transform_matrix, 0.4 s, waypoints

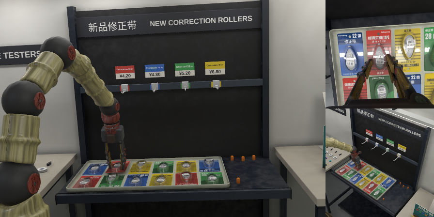R 692 -93 38, 21 2 -98, 6 -100 0, 46. Base. Camera -862 -551 566, 97 15 -18, 14 -99 -5
matrix: 0.976 0.063 0.207 0.692 0.061 -0.998 0.016 -0.093 0.208 -0.003 -0.978 0.038; gripper: 0.046
base: 0.000 0.000 0.000

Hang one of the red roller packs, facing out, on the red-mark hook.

matrix: 0.980 0.181 0.077 0.684 0.145 -0.930 0.338 -0.094 0.133 -0.320 -0.938 0.088; gripper: 0.043
